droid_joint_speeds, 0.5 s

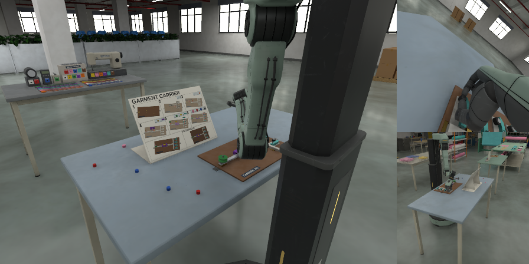R joints 45 5 107 -30 -85 47, 372 -417 873, 0 -4 -100, -10 -99 4, 4, tips 22 39 128, 25 70 130, 8 53 76, -13 51 68. Torso joints 691. Base. Camera -301 604 1387, 68 -62 -40, -67 -74 0

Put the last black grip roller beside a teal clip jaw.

[0.00, -0.01, -0.03, 0.00, 0.03, 0.02, 1.00, 0.000, 0.000, 0.000, 0.000, 0.000, 0.000, 0.000, 0.000, 0.000, 0.000, 0.000, 0.000, 0.000, 0.000, 0.000, 0.000]
